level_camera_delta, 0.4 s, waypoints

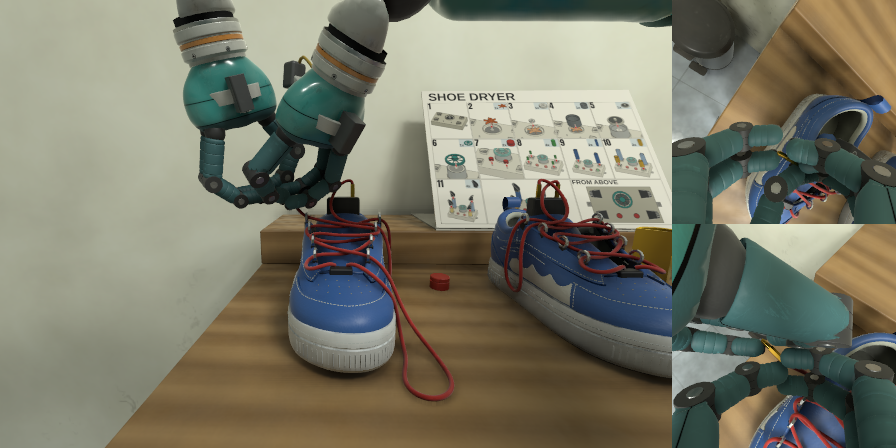R -61 34 341, -44 78 45, 73 2 69, 0, tips 0 -6 130, 12 6 131, -12 1 130. L -85 30 354, 19 92 34, 81 -34 47, 3, tips 0 10 129, 12 -9 130, -12 -11 130. Base. Head 0 10. Camera 159, 0 17 98, 100 0 0

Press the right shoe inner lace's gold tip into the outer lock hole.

R511494499t500503498i500496498m500499500 L491499501500500500514t500507501i500492501m500493501 E501500
